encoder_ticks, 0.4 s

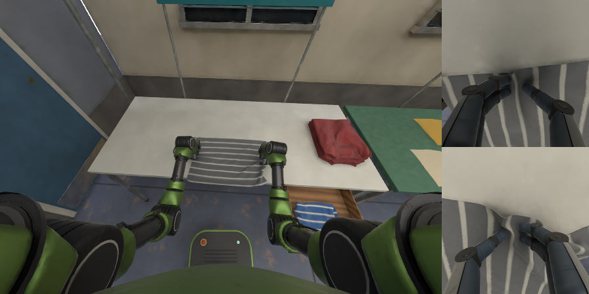R joints 7 7 95 10 -64 165, 569 -261 797, -2 0 -100, -99 -13 2, 19, tips 0 -22 146, 12 14 147, -12 13 147. L joints -5 12 88 9 -62 166, 602 159 798, -2 1 -100, 95 -31 -2, 17, tips 0 20 145, 12 -15 147, -12 -13 147. Torso joints 618. Base. Head 0 55. Camera 104 0 1613, 57 0 -82, 0 -100 0
2123,2126,3125,2156,1321,3924,19,0,-22,146,12,14,147,-12,13,147,1989,2188,3045,2149,1342,3936,17,0,20,145,12,-15,147,-12,-13,147,618,0,0,2048,2048,2674

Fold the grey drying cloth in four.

2122,2128,3116,2154,1318,3924,4,0,-14,146,12,7,147,-12,5,147,1988,2189,3035,2148,1340,3936,11,0,22,145,12,-7,147,-12,-6,147,617,0,0,2048,2048,2672
